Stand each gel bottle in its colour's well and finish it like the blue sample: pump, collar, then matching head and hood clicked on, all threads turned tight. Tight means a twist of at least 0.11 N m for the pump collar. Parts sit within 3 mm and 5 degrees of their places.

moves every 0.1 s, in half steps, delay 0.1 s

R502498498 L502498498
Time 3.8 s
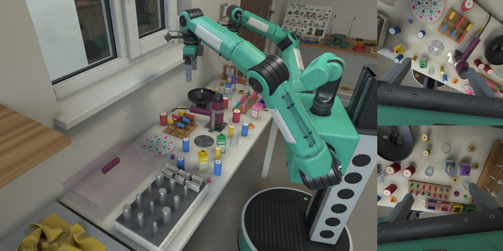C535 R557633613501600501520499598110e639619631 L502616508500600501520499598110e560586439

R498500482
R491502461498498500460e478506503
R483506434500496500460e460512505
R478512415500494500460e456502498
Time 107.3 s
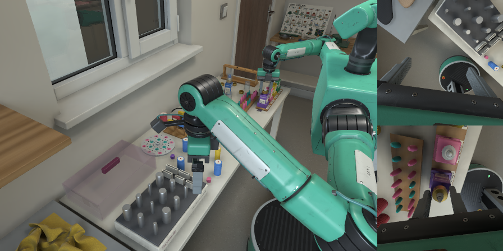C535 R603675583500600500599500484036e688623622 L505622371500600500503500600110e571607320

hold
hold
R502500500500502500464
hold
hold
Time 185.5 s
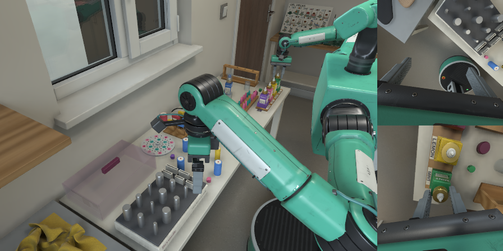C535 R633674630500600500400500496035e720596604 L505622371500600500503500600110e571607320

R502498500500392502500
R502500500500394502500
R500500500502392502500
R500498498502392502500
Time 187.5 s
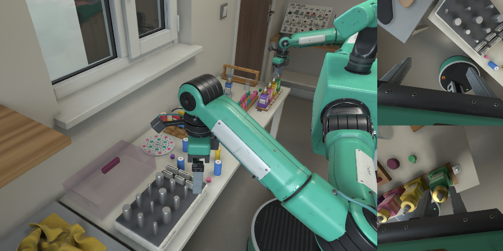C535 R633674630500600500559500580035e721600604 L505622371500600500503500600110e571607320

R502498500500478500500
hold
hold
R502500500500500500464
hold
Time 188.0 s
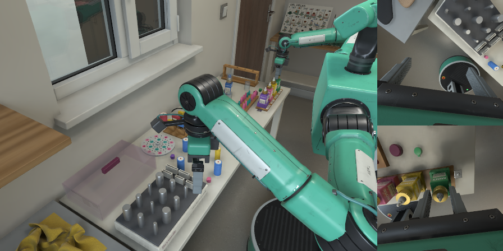C535 R633674630500600500551500586035e721600604 L505622371500600500503500600110e571607320

hold
hold
R502498500500508500500
R502500500500546500500e500506500
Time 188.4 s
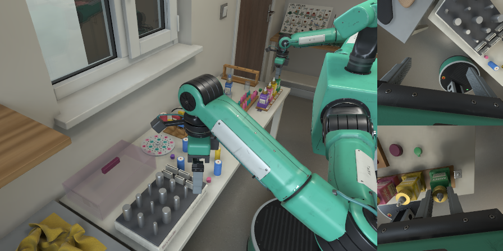C535 R633674630500600500552501586027e721600604 L505622371500600500503500600110e571607320

R502500500500586498500
R502500500498604498500
R502500500498606498500
R502500498500608498500e498502502
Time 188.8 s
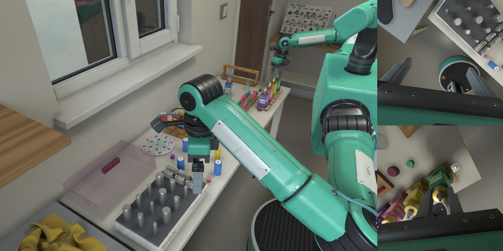C535 R633674630500600500592501539027e721600604 L505622371500600500503500600110e571607320

R502500498500608498500
R502500500498608498500
R502500500498608500500
R502500500498608498500e502498500
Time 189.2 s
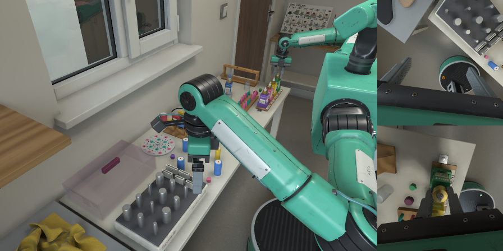C535 R633674630500600500592500460027e721599604 L505622371500600500503500600110e571607320

R502500500498608498500
R502500500498608498500
R503500497498608498500e498498500
R503500497498608498500
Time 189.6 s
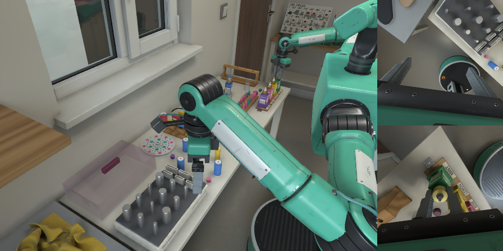C535 R633674630499600500534500406027e721598604 L505622371500600500503500600110e571607320

R502500498498608498500
R502500498498608498500e498500502
R502500498498608498500
R502500498496608499500
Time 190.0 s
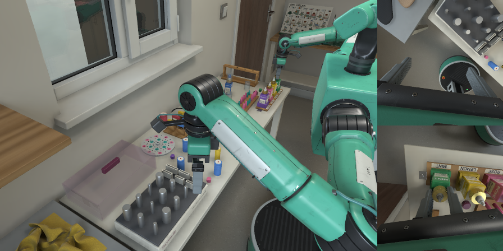C535 R633674630500600501455501411027e720598604 L505622371500600500503500600110e571607320

R502500498496608499500e498500502
R502500498498608500500
R501500496498608500500
R502500498498606500500
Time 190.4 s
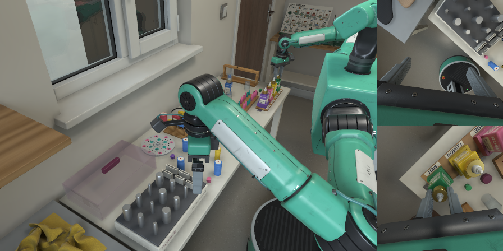C535 R633674630500600501404500472027e720597604 L505622371500600500503500600110e571607320

R502500498498606498500e498504502
R502500498496608499500
R502498498498608500500
R502498498498608500500
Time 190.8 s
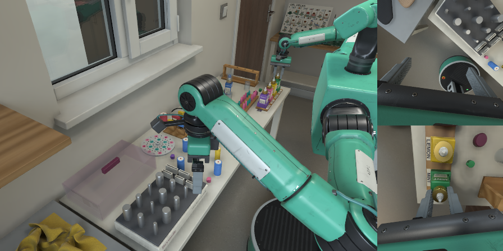C535 R633675630500600500413500550027e720596604 L505622371500600500503500600110e571607320

R502498500498608498500e498496500
R500498500498606498500
R502498500498600498500
R502498498498564500500
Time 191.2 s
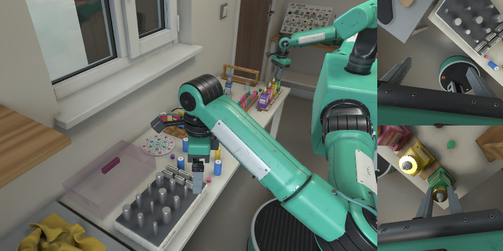C535 R633675630500600500476500597027e719594604 L505622371500600500503500600110e571607320

R502498498500522500500e502506502
R502498498500504500500
hold
R502498500498500500510
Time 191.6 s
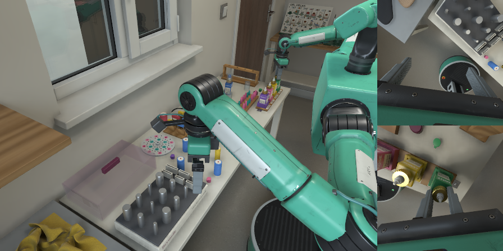C535 R633675630500600500495500600027e719595604 L505622371500600500503500600110e571607320

R502498500498500500509
R502498500500500500500
hold
R502498498500492500500
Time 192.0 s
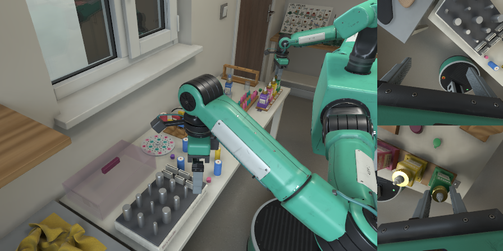C535 R633675630500600500495500600036e719595604 L505622371500600500503500600110e571607320

R500500498500454500500
R500500500500414502500
R502498500500396502500
R502498500502392502500e504506499
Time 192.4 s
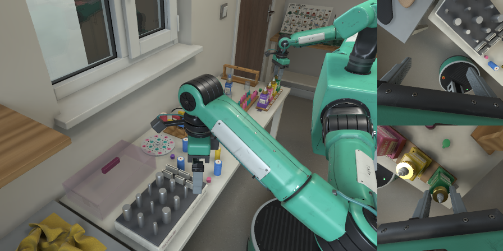C535 R633675630500600499453500588036e719595604 L505622371500600500503500600110e571607320

R502498500502392502500
R502498500500394502500
R502498500500394502500e500508502
R502500500502392502500
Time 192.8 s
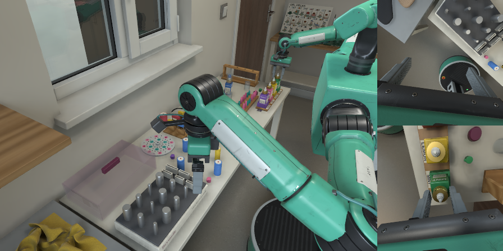C535 R633674630500600499404500527036e720597604 L505622371500600500503500600110e571607320

R502500500502392502500
R502500498500392502500
R500498498500392502500e500510502
R502498500502392502500
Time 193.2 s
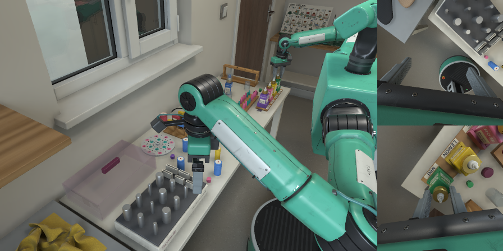C535 R633675630500600499414499449036e720598604 L505622371500600500503500600110e571607320

R502498500502392502500
R502498500500394502500
R502500500500392502500e498510502
R502500500502392502500
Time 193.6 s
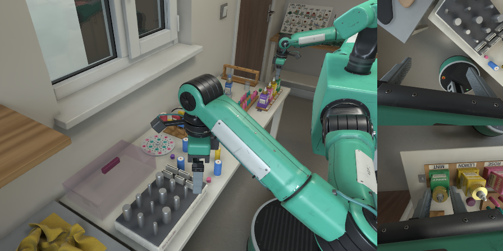C535 R633675630500600499479499402036e720599604 L505622371500600500503500600110e571607320

R502500498502392502500
R502498500500392502500
R500498500500392502500
R500498500502392502500e500510502
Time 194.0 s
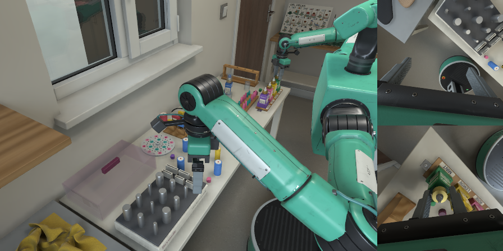C535 R633675630500600499556500417036e720599604 L505622371500600500503500600110e571607320

R502498498502392502500
R502498500500392502500
R502500500500392500500
R502500500502394500500
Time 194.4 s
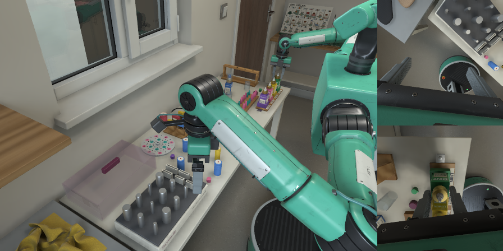C535 R633675630499600499599501484036e720600604 L505622371500600500503500600110e571607320

R502498500502390502500e500510502
R502498500500392502500
R502498500500392502500
R502500500502400502500
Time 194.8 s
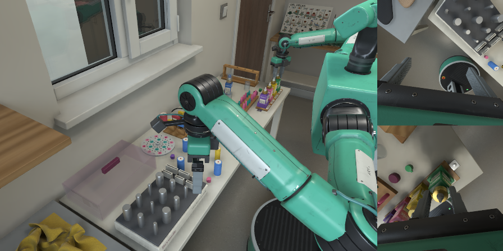C535 R633675630500600499579501561036e721601604 L505622371500600500503500600110e571607320

R502498500502438502500
R502498500500478500500
hold
R502500500500500500500
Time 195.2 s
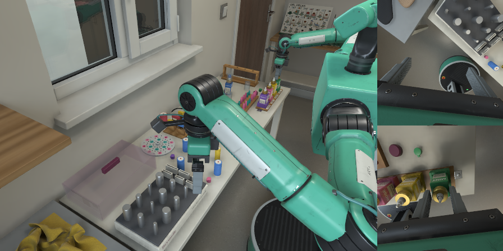C535 R633675630500600499551501586036e721601604 L505622371500600500503500600110e571607320

hold
R502498498500500500464
hold
hold
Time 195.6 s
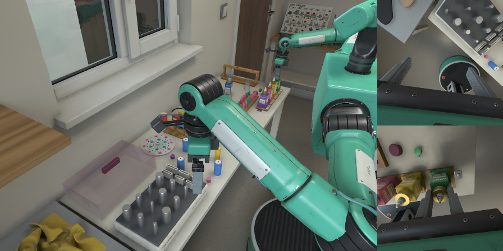C535 R633675630500600500551500586027e721601604 L505622371500600500503500600110e571607320

hold
R502498500500508500500
R502498500500546500500
R502498500500586500500e500504500
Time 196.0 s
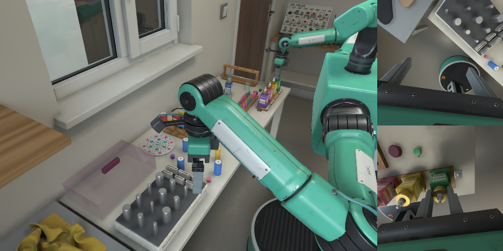C535 R633675630500600500562500578027e721600604 L505622371500600500503500600110e571607320

R502498500498604498500
R502498500498608498500
R502500498498608498500
R502500498500606498500e502498500
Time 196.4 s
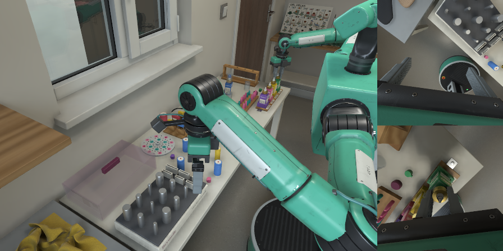C535 R633675630500600500599500510027e721600604 L505622371500600500503500600110e571607320

R502498498498608498500
R502498500498608498500
R502500500498608498500e500502502
R502500498500608498500
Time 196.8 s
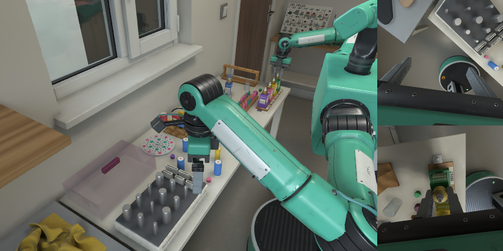C535 R633675630500600500575500434027e720600604 L505622371500600500503500600110e571607320

R503500497500608498500
R503498497498608498500
R502498500498608498500
R502498500498608498500e498504502
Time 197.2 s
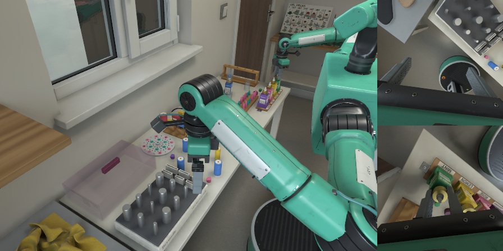C535 R633675630500600500504500400027e720598604 L505622371500600500503500600110e571607320

R502498498498608498500
R502500498498608498500
R502498498498608498500
R502498498498608500500e498500500
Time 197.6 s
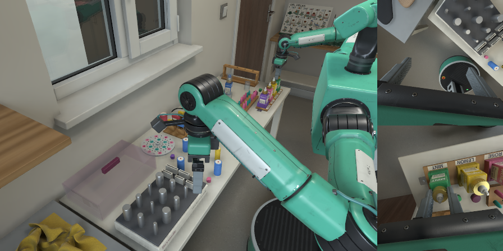C535 R633675630500600500430500429027e720598604 L505622371500600500503500600110e571607320

R502498498498606500500
R502498498498608500500
R502498498498608500500
R502498498498608498500e500498500
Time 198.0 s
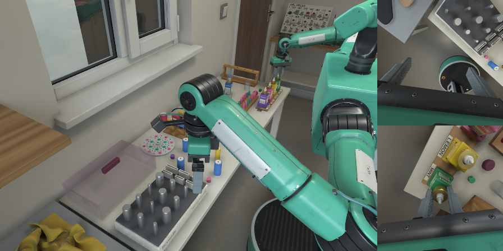C535 R633675630500600500400500501027e720596604 L505622371500600500503500600110e571607320

R500498498498608498500
R500500498498608500500
R502500498498608500500e500498500
R502498498498608500500
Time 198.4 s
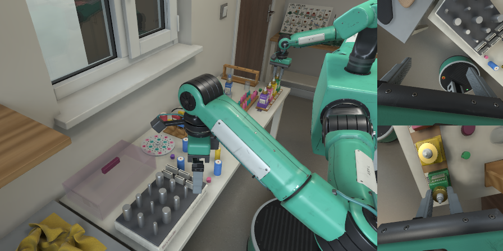C535 R633675630500600500432500573027e719596604 L505622371500600500503500600110e571607320

R502498500498608500500
R502498500498600498500
R502498500498562498500
R502498498500522500500
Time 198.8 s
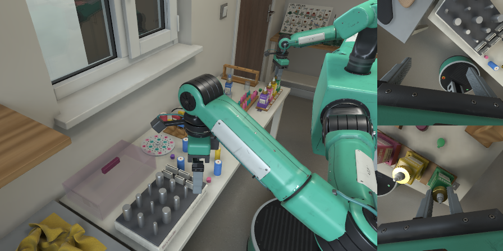C535 R633675630500600500492500600027e719594604 L505622371500600500503500600110e571607320

hold
hold
R502498500498500500510
R502498500498500500509
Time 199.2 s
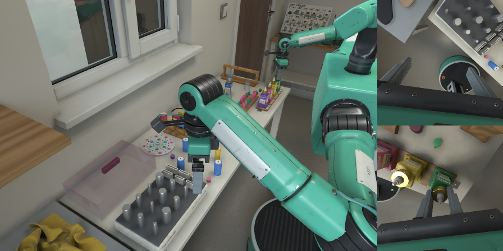C535 R633675630500600500494500600028e719594604 L505622371500600500503500600110e571607320

hold
hold
R502498500500494500500e500508502
R502498500500460500500e502510502
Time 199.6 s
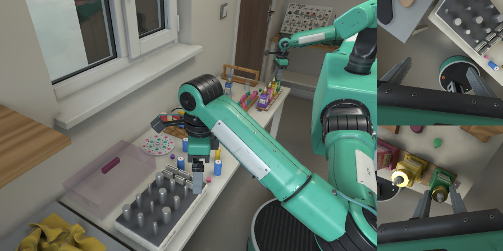C535 R633675630500600500492500600036e719595604 L505622371500600500503500600110e571607320

R502500500500424502500
R502500498502408502500
R502498498502404502500
R500498500502404502500
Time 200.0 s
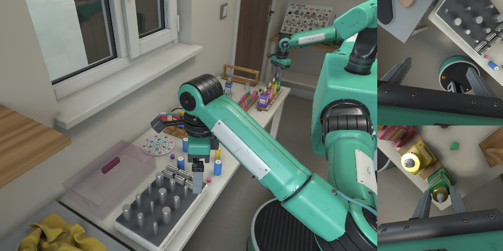C535 R633675630500600500434500576036e719595604 L505622371500600500503500600110e571607320

R500498502500404502500e502508502
R502498500500404500500
R502500500502404500500
R502500498502404502500e502510502
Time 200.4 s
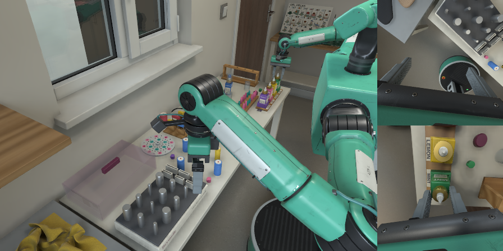C535 R633675630500600499403500523036e720596604 L505622371500600500503500600110e571607320

R502498498500404502500
R502498500500404502500
R502500500500404502500
R502500500500404502500
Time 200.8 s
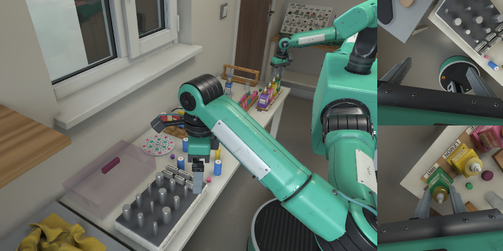C535 R633675630500600499417499445036e720598604 L505622371500600500503500600110e571607320

R502498500502410502500
R502498500502444502500
hold
R502498498500498500500
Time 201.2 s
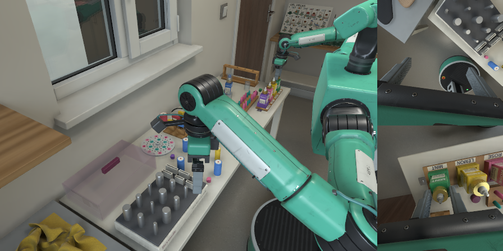C535 R633675630499600500447500415036e720597604 L505622371500600500503500600110e571607320

hold
R500500500500500500464
hold
hold
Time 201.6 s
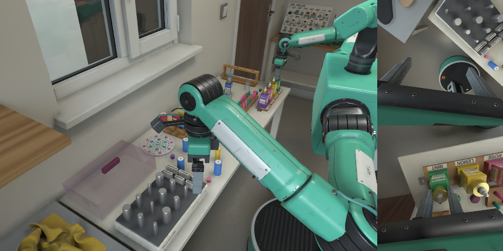C535 R633675630500600500448500415027e720597604 L505622371500600500503500600110e571607320

hold
R502498500500508500500
R502500500500540500500e502504500
R502500500498576500500
R502500500498594498500
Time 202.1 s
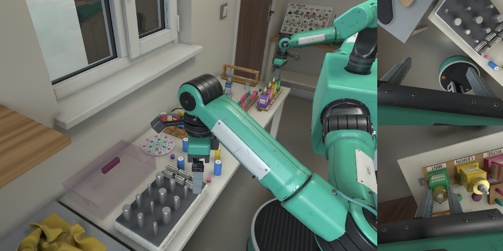C535 R633675630499600500431500427027e720598604 L505622371500600500503500600110e571607320

R502500498498596498500e497500503
R502500498500596498500
R502500500498594498500
R502500500498596498500
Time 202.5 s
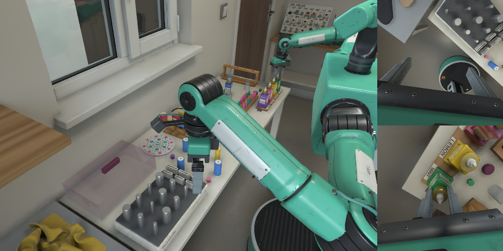C535 R633675630500600500400500491027e720597604 L505622371500600500503500600110e571607320

R502500500498596498500e498504502
R502500498500596498500
R502500500500596498500
R502500500498596498500
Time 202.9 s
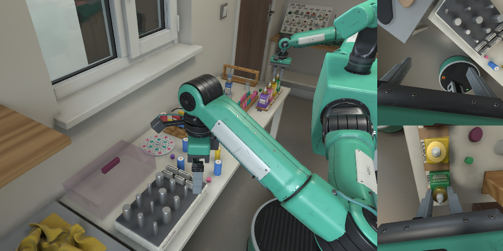C535 R632675630500600500419500559027e719596604 L505622371500600500503500600110e571607320

R504500499498596500500
R503500497498594498500e500500500
R503500497498590498500
R504500499498560498500
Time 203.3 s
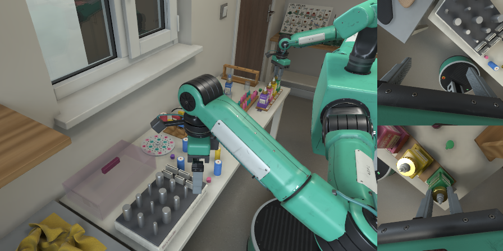C535 R632676630499600500476500597027e719595604 L505622371500600500503500600110e571607320

hold
hold
hold
R503498497500502500510
